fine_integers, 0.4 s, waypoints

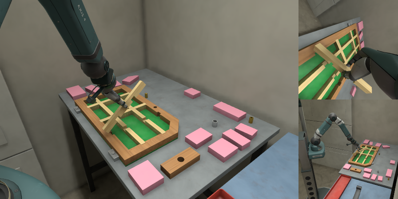R 610 43 133, 32 -48 -81, 61 76 -21, 5, tips 16 33 125, 15 63 125, 7 44 64. Base. Camera -5 -288 524, 83 30 -48, 31 -95 -5
60952,4329,13329,7879,24880,-5213,539,1568,3305,12458,1533,6263,12505,674,4426,6443,0,0,0

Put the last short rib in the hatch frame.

60890,4519,12729,7143,24856,-5446,0,1640,3997,12266,1621,5611,12331,661,4427,6521,-4,0,1
